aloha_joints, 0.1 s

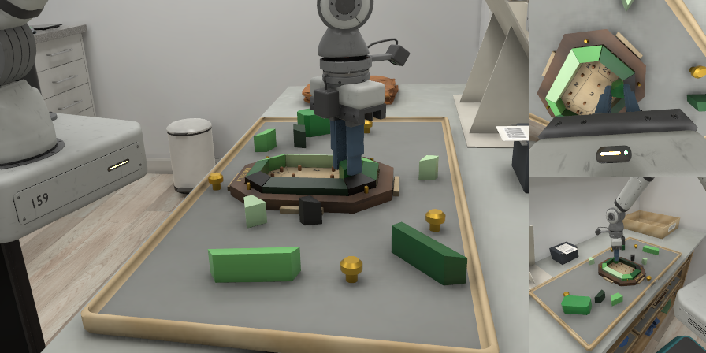R joints -24 35 107 0 37 -37, 533 210 65, 0 0 -100, 88 -48 0, 21. Torso joints 506. Camera 832 -497 340, -50 79 -35, 86 51 -7
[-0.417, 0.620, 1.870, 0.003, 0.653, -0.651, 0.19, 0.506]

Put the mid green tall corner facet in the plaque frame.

[-0.416, 0.626, 1.870, 0.003, 0.647, -0.653, 0.00, 0.505]
